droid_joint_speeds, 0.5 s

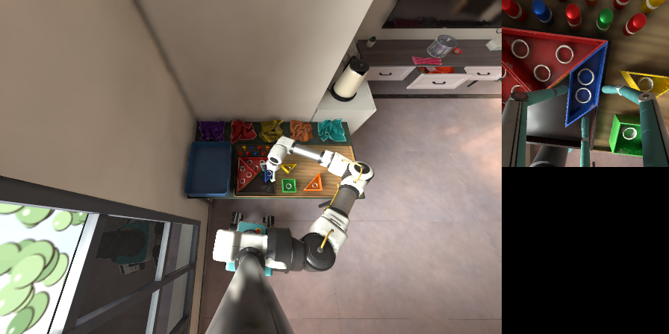R joints 81 38 -98 104 -104 76 -6, 457 -83 769, 1 2 -100, -29 -96 -2, 75, tips 0 -44 199, 38 22 200, -38 21 200. Torso joints 331. Base. Camera 77 0 1830, 36 4 -93, 11 -99 0

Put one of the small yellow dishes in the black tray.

[0.06, 0.18, 0.04, 0.08, 0.08, 0.06, -0.05, 0.69, 0.000, 0.025, 0.000, -0.023, -0.012, 0.000, 0.021, -0.013, 0.000, 0.000, 0.000, 0.000, 0.000]
